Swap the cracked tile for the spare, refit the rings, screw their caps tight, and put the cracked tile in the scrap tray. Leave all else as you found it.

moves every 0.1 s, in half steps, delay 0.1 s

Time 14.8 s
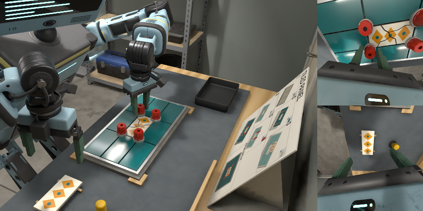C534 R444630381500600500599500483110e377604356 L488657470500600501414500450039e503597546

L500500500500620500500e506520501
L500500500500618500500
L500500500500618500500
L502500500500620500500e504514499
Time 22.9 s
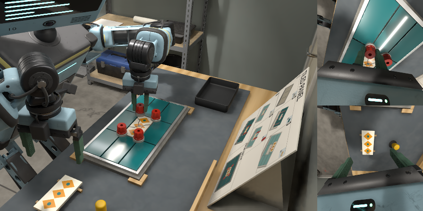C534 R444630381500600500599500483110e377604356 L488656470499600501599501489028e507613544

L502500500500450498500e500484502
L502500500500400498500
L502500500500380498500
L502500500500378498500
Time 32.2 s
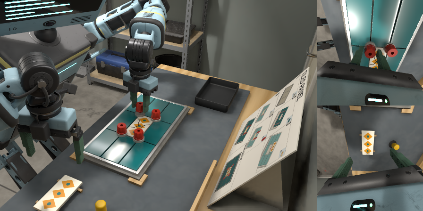C534 R444630381500600500599500483110e377604356 L488655470500600501574501433039e497584545

L502500502500616500500
L500500502500618500500
L500500500500620500500e511522502
L500500500500620500500
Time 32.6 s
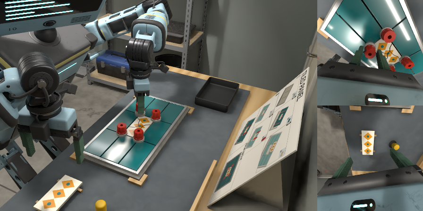C534 R444630381500600500599500483110e377604356 L488655471500600501495501400039e501591546

L500500500500620500500
L500502500500620500500
L502500500500620500500e508522500
L502500500500620500500
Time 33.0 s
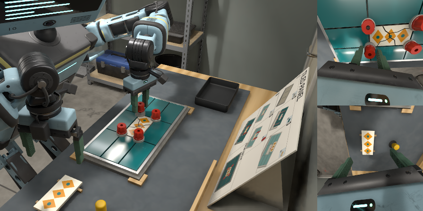C534 R444630381500600500599500483110e377604356 L488655470500600501419500441039e503596546

L500500502500620500500
L500500500500620500500e506520499
L500500500500620500500
L500502500500620500500
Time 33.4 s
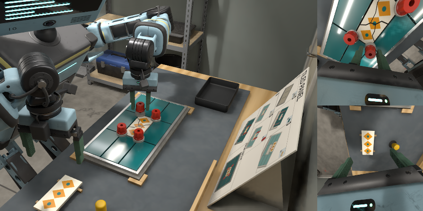C534 R444630381500600500599500483110e377604356 L488655470500600501404500527039e504601546

L500500500500620500500e504514497
L500500500500620500500
L500500500500620500500
L500502502500620500500
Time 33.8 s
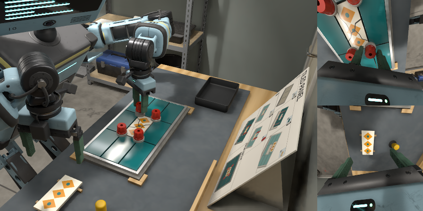C534 R444630381500600500599500483110e377604356 L488655470500600501461499592039e505605545

L500500500500620500500e503516495
L500500500502620500500
L500500500502620500500
L500502500500612500461e502514500
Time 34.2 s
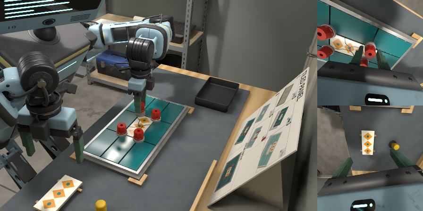C534 R444630381500600500599500483110e377604356 L488655471500600501548499588039e506609545

L500500500500570500500
L500500502500526500500
hold
hold
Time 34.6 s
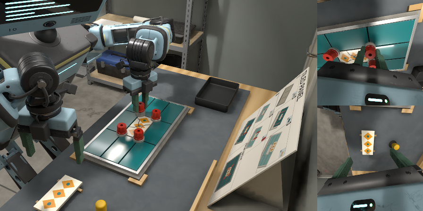C534 R444630381500600500599500483110e377605356 L488655470500600501573500569029e506610545

hold
L500496500500450500500
L500496500500400500500
L500496500500380500500e497480505
L500496500500380500500
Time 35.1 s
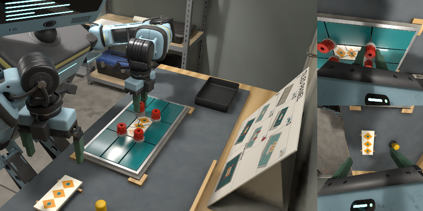C534 R444630381500600500599500483110e377605356 L488655470500600501534499594029e506608545

L500496500500380500500
L500496500500380500500e495476503
L500496500500380500500
L500496500500380500500
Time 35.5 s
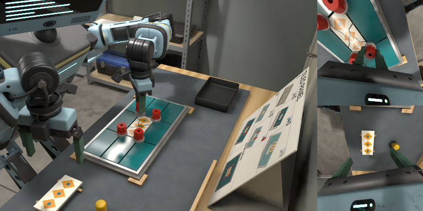C534 R444630381500600500599500483110e377605356 L488655471500600501448499585029e505604546

L500494500500382500500
L500494498500380500500e494476501
L500494498500380498500
L500494498500382498500
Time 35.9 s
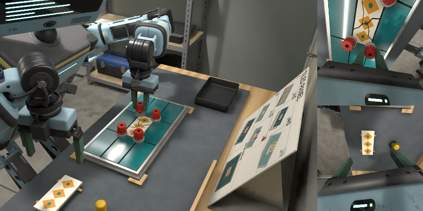C534 R444630381500600500599500483110e377604356 L488655471500600501401500512029e504600546

L500494498500382500500e490470502
L500494498500380498500
L500494498500380498500
L500494498500380500500
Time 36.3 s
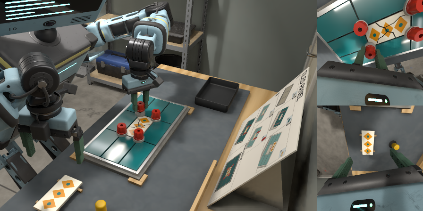C534 R444630381500600500599500483110e377604356 L488654471500600501428501431029e502594546

L500498500500380500500e490474500
L500500500500380500500
L498500500500382500500
L498500500500390500500e487474498
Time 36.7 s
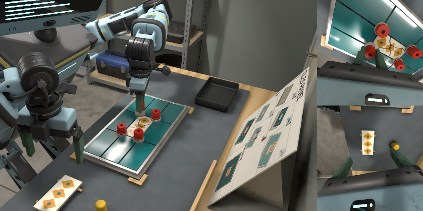C534 R444630381500600500599500483110e377604356 L488654470500600501509501400029e500589546

L500500500500430500500
L500500500500474500500
hold
hold
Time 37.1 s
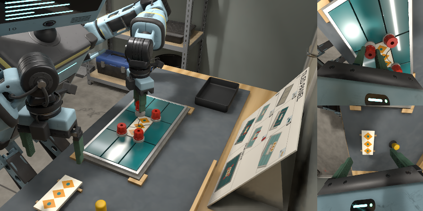C534 R444630381500600500599500483110e377604356 L488654470500600501549501413029e499586546

L503480505500508500500
L507462513500518500500
L514466532500550500500
L525484552500582500500e509518557
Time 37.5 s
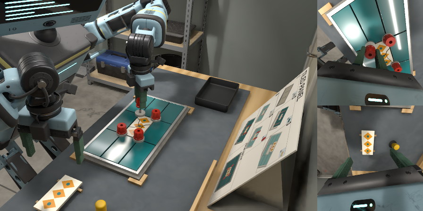C534 R444630381500600500599500483110e377604356 L489649472500600501539501408029e499586550

L531498565500596500500e509526567
L532502567500600500500e507530568
L531506565502600500500
L528514560502592500500
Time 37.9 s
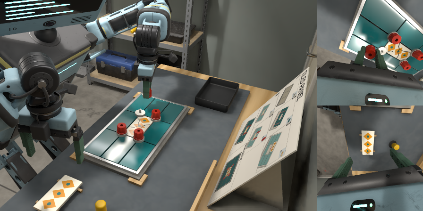C534 R444630381500600500599500483110e377604356 L495648486500600500469500405029e500593565

L520538537502560500500
L509556515500526500500
L502550502500508500500
L500532500
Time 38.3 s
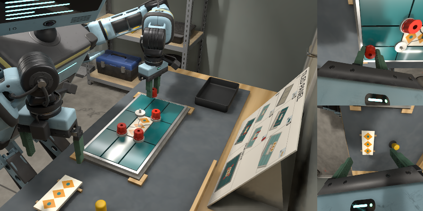C534 R444630381500600500599500483110e377604356 L498658493500600501436501423029e502600570

L500514500
hold
L500500500
hold
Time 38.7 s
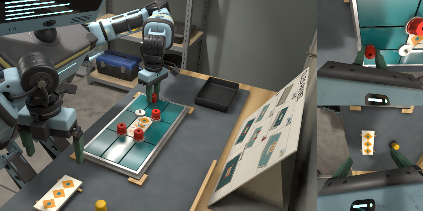C534 R444630381500600500599500483110e377604356 L498660493500600501436500423029e502601570

L500500500500500500515
L500500500500500500512
hold
hold
L500496500
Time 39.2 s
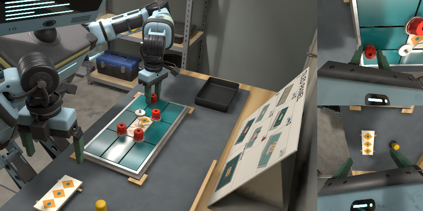C534 R444630381500600500599500483110e377604356 L498660493500600501436500423041e502601570

L500478500e494482501
L498456498500504500500
L491448484500526500500
L483456467500552500506
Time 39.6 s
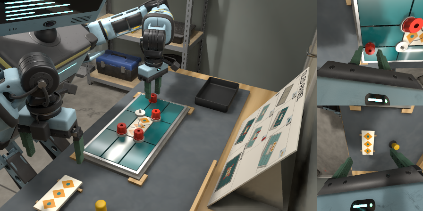C534 R444630381500600500599500483110e377604356 L498652492500600501431500428041e501597568

L476476450502576500500
L472496438502592500500
L468504433500600500500e508504427
L469504437500598502500e505506434
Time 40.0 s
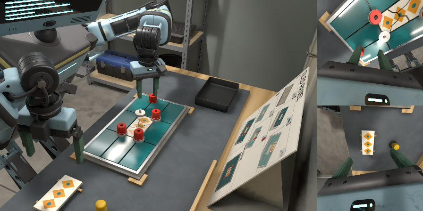C534 R444630381500600500599500483110e377604356 L492649479500600501401501485047e503597555

L475504448500582500500e503508444
L482504463498560500500
L490502480498534500500
hold
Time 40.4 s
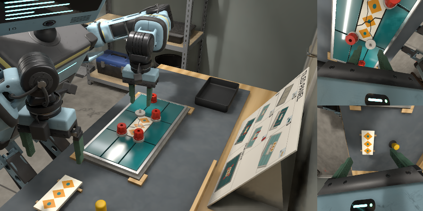C534 R444630381500600500599500483110e377604356 L488650471500600501405500531047e504598546

hold
hold
hold
L500514500
L502528500
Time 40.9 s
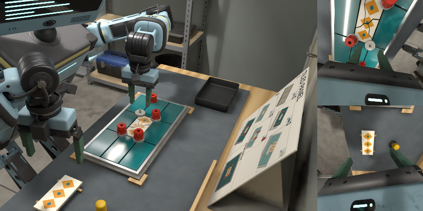C534 R444630381500600500599500483110e377604356 L488651470500600500405500531047e504599546

L502538500
L500540500
L500532500
L500520500
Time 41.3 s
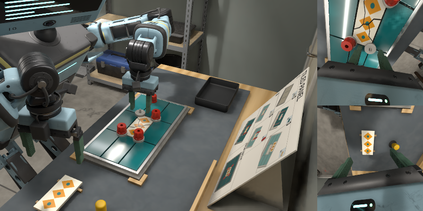C534 R444630381500600500599500483110e377604356 L488659471500600501405500531047e505603546

L500508500
hold
hold
L500500500500500500460
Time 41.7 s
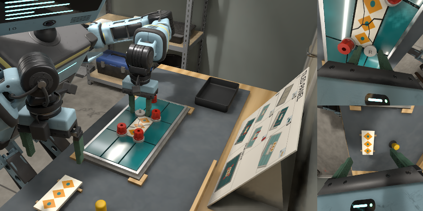C534 R444630381500600500599500483110e377604356 L488660471500600500405500531047e505604546

L500500500500500500460
L500500500500500500460
L500500500500500500490
L500500500500500500490
L500500500500500500490
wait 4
L500480500
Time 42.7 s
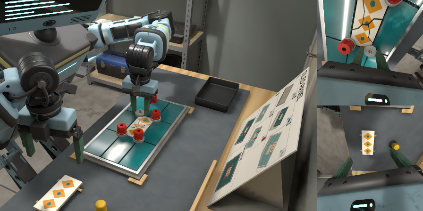C534 R444630381500600500599500483110e377604356 L488660471500600500405500531034e505604546

L500458502500504500500
L498444511500520500500
L496444521502540500500e493474518
L492464534502566500500e498488529
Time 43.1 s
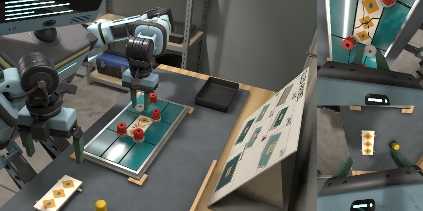C534 R444630381500600500599500483110e377604356 L488649473500600501411500545034e504599548

L492490544500588500500e504512542
L493510548500594502500e507524544
L492522544502586502500
L495542527502554500500
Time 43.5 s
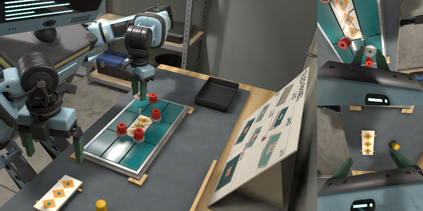C534 R444630381500600500599500483110e377604356 L486649481500600500450500587034e505603556

L500558510500520500500
L500548500
L500530500500500500500
L500514500
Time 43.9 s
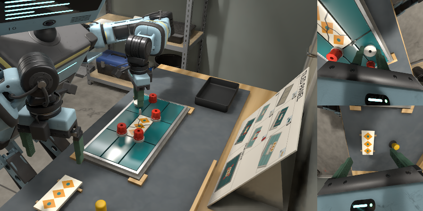C534 R444630381500600500599500483110e377604356 L486659484500600501465499594034e506609558

hold
hold
hold
L500502500500500500514
L500502500500500500512
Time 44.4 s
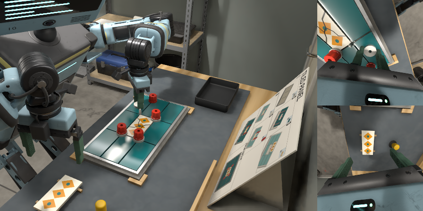C534 R444630381500600500599500483110e377604356 L486660484500600501465499594034e506609558

hold
hold
L500490500
L500470500
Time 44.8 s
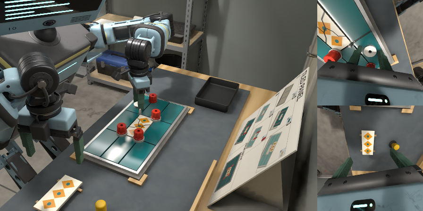C534 R444630381500600500599500483110e377604356 L486660484500600501465499594046e506609558

L501452496500508500500
L506440491500524500500
L515452483500548500496e496480480
L523478473500572500500e499492474
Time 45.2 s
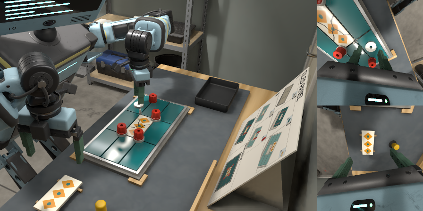C534 R444630381500600500599500483110e377604356 L487650482500600500477500597046e505604556

L528496466502590500500
L530502464502594500500
L530502464500596500500
L530502466500594500500
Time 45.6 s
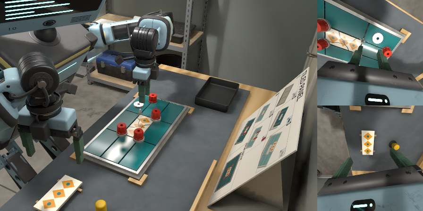C534 R444630381500600500599500483110e377604356 L493648475500600501541499591042e506607549

L530502464500596500500e500510469
L530504464500596500500e498504470
L528502468500588500500e499508472
L521500473500572500500
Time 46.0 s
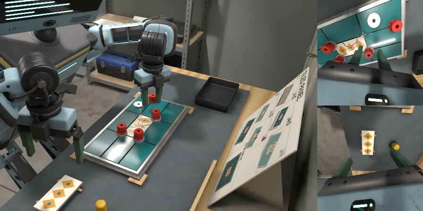C534 R444630381500600500599500483110e377604356 L499649467500600501591500542042e506609541

L515502483498548500500
L507502493500522498500
hold
hold
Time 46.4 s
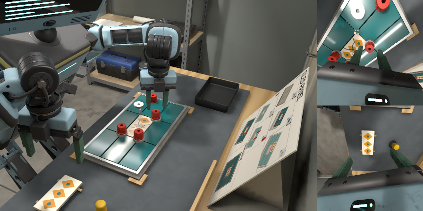C534 R444630381500600500599500483110e377604356 L502649464500600501599500513042e506610539

hold
hold
L500518498
L500534498
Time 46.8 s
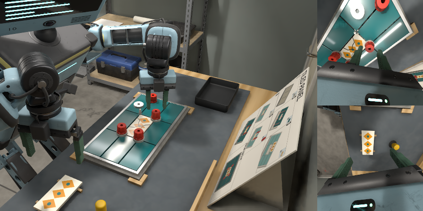C534 R444630381500600500599500483110e377604356 L502650464500600501599499514042e506611539

L500540498
L500536500
L500522500
L500508500
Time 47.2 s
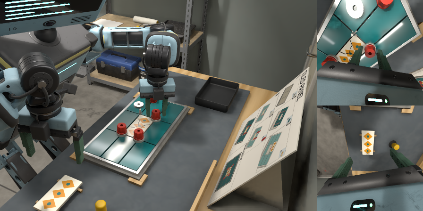C534 R444630381500600500599500483110e377604356 L502657464500600501599499514042e506615539

hold
L500500500500500500460
L500500500500500500460
L500500500500500500460
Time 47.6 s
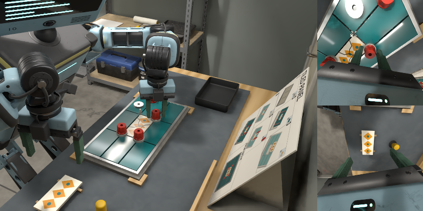C534 R444630381500600500599500483110e377604356 L502658464500600501599500514030e506615539

hold
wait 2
L500500500500450500500
L500498500500402500500
L500498500498384500500e499486506
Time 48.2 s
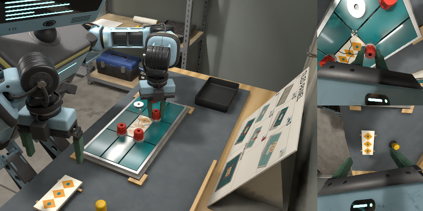C534 R444630381500600500599500483110e377604356 L502657464500600501588499547029e506615539

L500498500498382500500
L500498500500382500500
L500498500500382500500
L500498500500382500500
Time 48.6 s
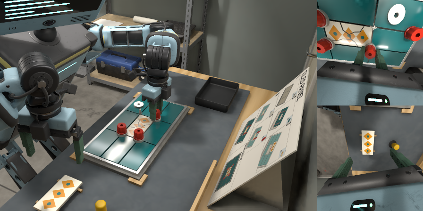C534 R444630381500600500599500483110e377604356 L502657464500600501530499595029e506613540

Re500502500 L500498500500382498500e498486502
L500498500500380498500
L500498500500380500500
L500498500500382500500
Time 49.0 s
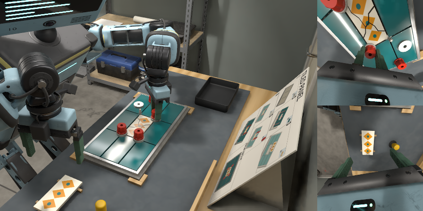C534 R444630381500600500599500483110e377604356 L502657464500600501445499584029e506610540

L500498498500382498500e498486498
L500498498500382498500
L500498498500382500500
L500498498500382500500e496482503
